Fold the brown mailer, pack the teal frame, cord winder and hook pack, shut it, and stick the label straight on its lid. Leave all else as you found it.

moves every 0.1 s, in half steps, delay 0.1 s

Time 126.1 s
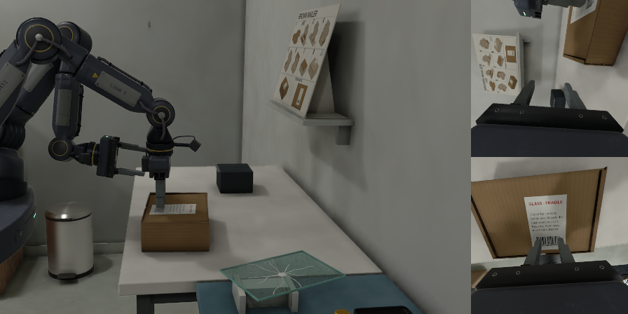C514 R456607558500600500508500400033e392507543 L440589604599515506486599499059e383506624

R497510499
hold
hold
hold
hold
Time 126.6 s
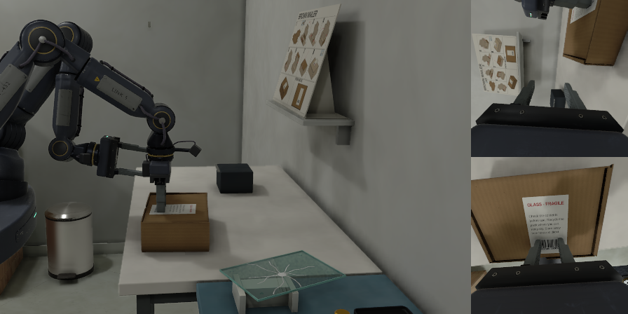C514 R456609558500600500508500400033e392507543 L440589604599514506486599499059e383506624

R497484499
R496464498501500502536
R497442488500500500500
R494434473
R491436449
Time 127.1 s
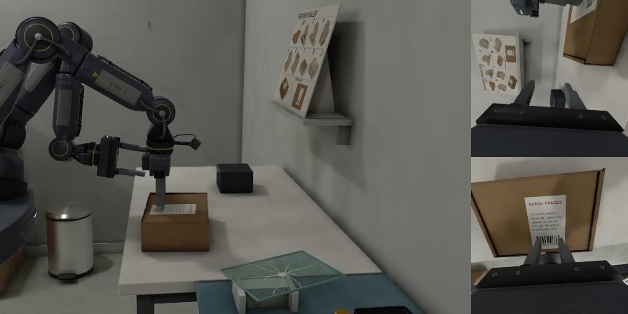C514 R456603557500600500508500400033e390505541 L440589604599514506486599499059e383506624

R486448428e474472457
R484456413e477474453
R484464413e478478452
R485468414
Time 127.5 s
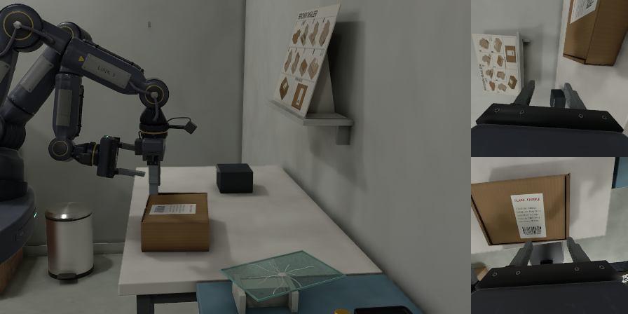C514 R454591544500600500509500400069e384499532 L440589604599514506486599499059e383506624

R486472423
R487476437
R491480453
R494488473
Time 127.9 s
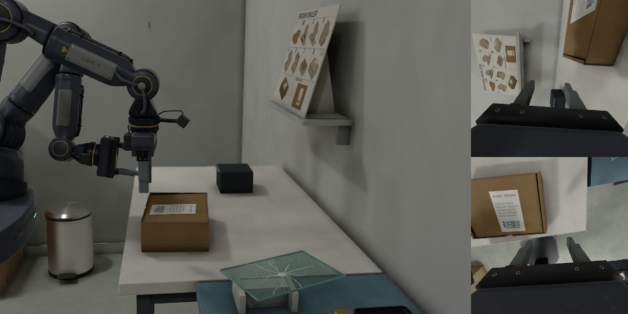C514 R451585527500600500509500400069e379495521 L440589604599514506486599499059e383506624

hold
hold
hold
hold
